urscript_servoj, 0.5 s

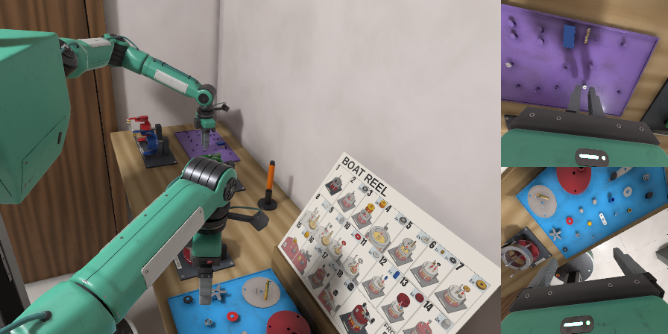R joints 69 54 -69 116 -99 98 -121, 517 -256 999, 0 0 -100, 0 -100 0, 110. L joints 42 81 -64 92 82 -70 33, 476 594 841, -1 0 -100, 36 -93 0, 15. Torso joints 680. Base. Camera 530 -764 1536, 9 86 -50, 100 -6 8
servoj([1.2084, 0.9358, -1.2104, 2.0171, -1.7365, 1.7171, -2.1109]) # right
rq_move(0) # right
servoj([0.7324, 1.4088, -1.1084, 1.6113, 1.4255, -1.2139, 0.5680]) # left
rq_move(221) # left
set_torso([0.680])
set_base([0.000, 0.000, 0.0000])

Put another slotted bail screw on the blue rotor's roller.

servoj([1.2079, 0.9354, -1.2107, 2.0160, -1.7369, 1.7166, -2.1116]) # right
servoj([0.7633, 1.3957, -1.1754, 1.5945, 1.4205, -1.1768, 0.5712]) # left
set_base([0.000, 0.000, -0.0004])
